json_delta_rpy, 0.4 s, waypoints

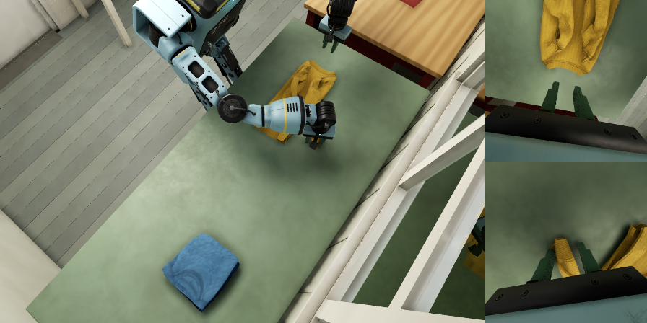R 617 -125 15, 0 1 -100, -88 -48 0, 45. L 454 204 130, 0 1 -100, -100 1 0, 28. Base. Camera 749 -710 1180, -24 28 -93, 80 60 -3

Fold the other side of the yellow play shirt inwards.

{"right": {"position": {"x": 0.1, "y": 0.2, "z": -2.7}, "rotation": {"roll": 0.0, "pitch": -0.1, "yaw": -0.1}, "grip": 0.05}, "base": {"forward": 0.0, "left": -0.1, "turn_left": 0.0}}
